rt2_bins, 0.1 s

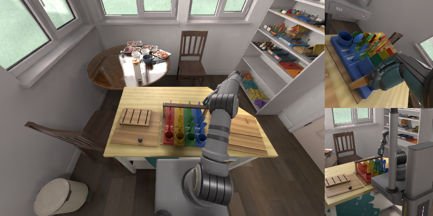R 499 -142 174, 0 0 -100, -23 97 0, 21, tips 12 21 105, 18 55 106, 3 54 105. Base. Head 0 52. Camera 16 159 752, 62 0 -78, 0 -100 0

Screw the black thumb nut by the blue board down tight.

0 128 128 127 128 128 92 235 128 129 128 128 127 127 128 128 128 128 128 128 128 128
